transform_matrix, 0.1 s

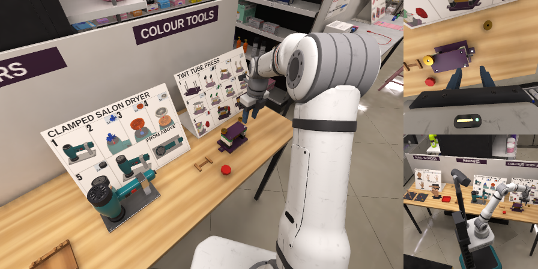R 625 123 127, 0 -1 -100, 74 -67 0, 42. Base. Camera 1 170 669, 65 17 -74, 25 -97 0
matrix: 0.668 0.744 -0.003 0.625 0.744 -0.668 -0.009 0.123 -0.008 0.003 -1.000 0.127; gripper: 0.042
base: 0.000 0.000 0.000

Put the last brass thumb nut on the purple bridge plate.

matrix: 0.616 0.788 -0.002 0.678 0.788 -0.616 -0.004 0.138 -0.005 0.001 -1.000 0.119
